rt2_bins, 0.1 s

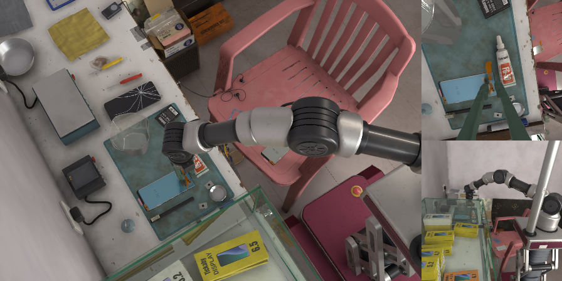R 485 531 958, 0 0 -100, -2 -100 0, 14. Camera 45 680 2442, 31 -16 -94, -52 -85 -2

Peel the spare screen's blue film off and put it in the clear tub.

0 128 128 128 128 128 128 218
